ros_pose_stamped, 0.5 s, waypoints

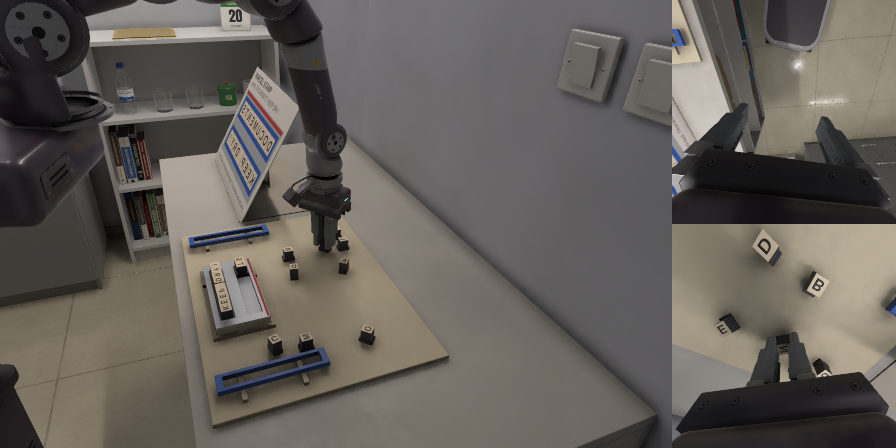R 251 -550 859, -1 0 -100, 59 81 0, 17. L 351 -17 1031, 0 0 -100, 0 100 0, 94. Base. Camera -559 -495 1381, 86 -8 -51, -9 -100 2
right_pose: {position: {x: 0.2510, y: -0.5497, z: 0.8595}, orientation: {x: -0.312, y: -0.950, z: 0.001, w: 0.003}}
right_gripper: {position: 0.0171}
left_pose: {position: {x: 0.3506, y: -0.0165, z: 1.0310}, orientation: {x: 0.000, y: -1.000, z: -0.001, w: 0.001}}
left_gripper: {position: 0.0940}
base: {forward: 0.0000, left: 0.0000, turn_left: 0.000}

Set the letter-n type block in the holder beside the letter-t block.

right_pose: {position: {x: 0.2464, y: -0.5438, z: 0.9034}, orientation: {x: -0.414, y: -0.910, z: 0.000, w: 0.001}}
right_gripper: {position: 0.0121}
left_pose: {position: {x: 0.3504, y: -0.0162, z: 1.0311}, orientation: {x: 0.000, y: -1.000, z: -0.001, w: 0.001}}
